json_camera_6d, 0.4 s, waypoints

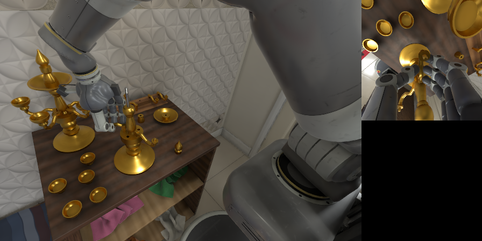R -226 7 582, 4 66 75, 3 -75 66, 6, tips 0 -17 176, 30 12 178, 0 12 178, -30 13 178. Base. Camera 571, 8 -77 -63
{"arm": {"position": [-0.226, 0.007, 0.582], "rotation": [-0.999, 0.005, 0.046, 0.026, -0.749, 0.662], "gripper": 0.006, "thumb": [0.000, -0.017, 0.176], "index": [0.030, 0.012, 0.178], "middle": [0.000, 0.012, 0.178], "ring": [-0.030, 0.013, 0.178]}, "base": [0.000, 0.000, 0.000]}

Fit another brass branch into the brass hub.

{"arm": {"position": [-0.225, 0.012, 0.586], "rotation": [-1.000, -0.010, 0.021, 0.021, -0.746, 0.666], "gripper": 0.000, "thumb": [0.000, 0.001, 0.167], "index": [0.030, 0.001, 0.174], "middle": [0.000, 0.002, 0.173], "ring": [-0.030, 0.002, 0.174]}, "base": [0.000, 0.000, 0.000]}
